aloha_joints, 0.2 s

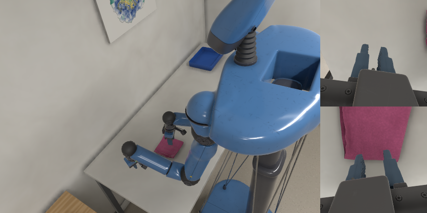R joints -34 9 100 -5 -105 15, 441 6 896, 11 -3 -99, 31 -95 6, 34. L joints 13 8 108 12 -108 -30, 501 266 941, 18 -17 -97, -37 -92 9, 20. Torso joints 738. Base. Camera -194 735 2086, 50 -54 -68, -82 -55 -16
[0.228, 0.146, 1.889, 0.216, -1.886, -0.516, 0.21, -0.599, 0.161, 1.740, -0.092, -1.826, 0.257, 0.37, 0.738, 0.000, 0.000, 0.000]

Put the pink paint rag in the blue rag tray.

[0.227, 0.146, 1.889, 0.215, -1.887, -0.516, 0.21, -0.468, 0.150, 1.731, -0.007, -1.806, 0.259, 0.37, 0.738, 0.000, 0.000, 0.000]
